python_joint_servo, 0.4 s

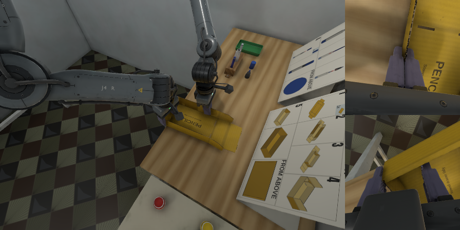R joints 23 33 -70 86 -51 -45 -52, 306 -143 838, 1 6 -100, 23 97 6, 57. L joints 28 2 -67 55 -25 -55 -88, 438 -23 828, 24 -2 -97, 8 -100 4, 5. Torso joints 660. Base. Camera 530 -448 1445, -30 45 -84, 86 50 -4
right.servo_j([0.402, 0.576, -1.226, 1.509, -0.897, -0.793, -0.907])
right.gripper.move(0.057)
left.servo_j([0.486, 0.042, -1.168, 0.953, -0.438, -0.951, -1.534])
left.gripper.move(0.005)
torso.move(0.660)
base.move(0.000, 0.000, 0.000)

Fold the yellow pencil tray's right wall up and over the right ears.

right.servo_j([0.411, 0.601, -1.225, 1.497, -0.910, -0.717, -0.960])
left.servo_j([0.484, 0.043, -1.169, 0.956, -0.435, -0.950, -1.532])
left.gripper.move(0.000)
